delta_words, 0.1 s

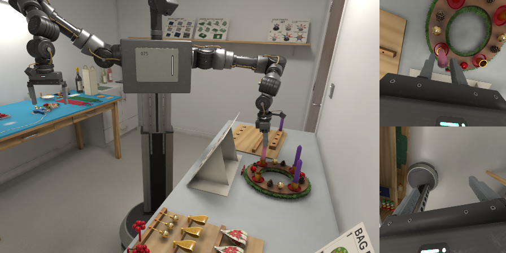R -573 270 974, 0 100 0, -99 0 -16, 110. L 401 485 1111, 16 98 -6, -34 0 -94, 34. Base. Camera 645, 1 35 94, 100 -3 0

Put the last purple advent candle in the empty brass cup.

L right 11 up 31 away 1 ccw 1 B500500500
